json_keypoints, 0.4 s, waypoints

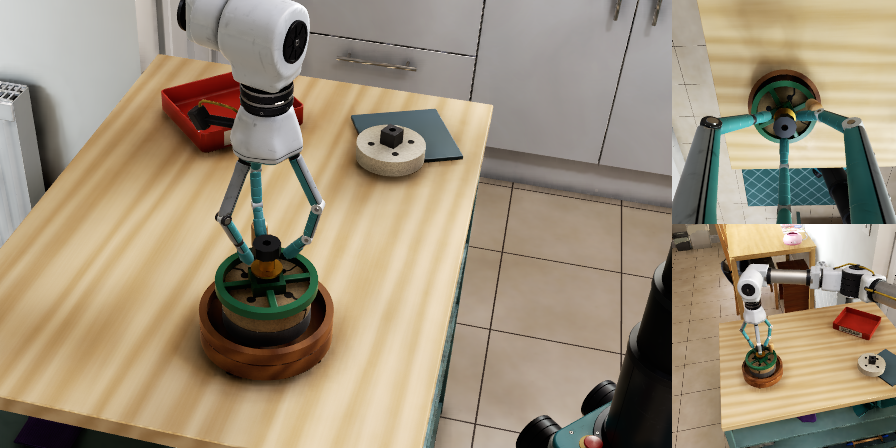R 670 -210 156, 0 0 -100, -98 -21 0, 44, tips 0 -29 199, 25 14 199, -24 15 199. Base. Camera 1166 629 932, -46 -65 -60, -83 55 4
{"arm": {"points": [669.6, -210.3, 275.8, 701.2, -203.8, 155.9, 638.3, -217.0, 155.8], "thumb": [0.0, -28.7, 199.4], "index": [24.7, 14.1, 199.2], "middle": [-24.5, 14.5, 199.0]}, "base": [0.0, 0.0, 0.000]}

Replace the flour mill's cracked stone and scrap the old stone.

{"arm": {"points": [669.2, -211.3, 275.6, 688.2, -236.9, 155.6, 650.1, -185.6, 155.6], "thumb": [0.0, -28.0, 199.0], "index": [24.8, 14.2, 199.1], "middle": [-24.0, 13.9, 198.9]}, "base": [-0.1, -0.1, 0.000]}
